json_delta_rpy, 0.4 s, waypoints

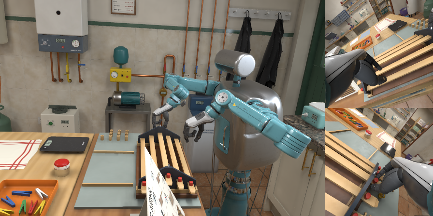R 500 13 976, 2 18 -98, 100 -8 0, 12, tips 15 28 125, 15 66 126, 6 43 74. L 413 301 1047, 1 -17 -98, -100 -7 0, 12, tips 15 -28 125, 15 -66 126, 7 -44 74. Base. Camera 739 1298 1516, -18 -93 -31, -98 17 6

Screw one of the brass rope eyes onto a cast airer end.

{"right": {"position": {"x": -0.8, "y": -12.9, "z": 35.7}, "rotation": {"roll": -0.3, "pitch": 0.1, "yaw": 0.1}, "thumb": {"thumb_x": 0.2, "thumb_y": -0.2, "thumb_z": 0.0}, "index": {"index_x": -0.3, "index_y": -0.5, "index_z": 0.0}, "middle": {"middle_x": 0.0, "middle_y": -0.1, "middle_z": 0.0}}, "left": {"position": {"x": 8.8, "y": -37.1, "z": 7.8}, "rotation": {"roll": -0.3, "pitch": 0.1, "yaw": 0.3}, "grip": 0.19, "thumb": {"thumb_x": 1.0, "thumb_y": 4.0, "thumb_z": 0.0}, "index": {"index_x": 0.0, "index_y": -4.0, "index_z": 0.0}, "middle": {"middle_x": 0.0, "middle_y": 0.1, "middle_z": 0.0}}, "base": {"forward": 0.4, "left": -0.2, "turn_left": 0.0}}
